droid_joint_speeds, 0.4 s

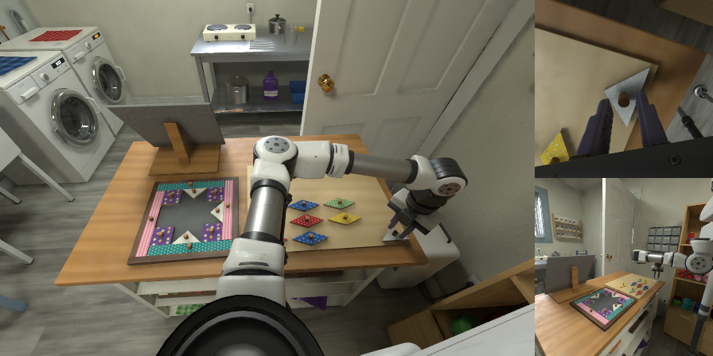R joints 16 88 94 99 93 87 -43, 449 -474 866, 0 0 -100, -95 -30 0, 26. Torso joints 647. Base. Camera 246 -22 1438, 65 -19 -74, -28 -96 0

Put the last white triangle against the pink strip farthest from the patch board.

[0.00, -0.03, 0.05, -0.01, 0.04, -0.04, 0.00, 0.76, 0.000, 0.000, 0.000, 0.000]
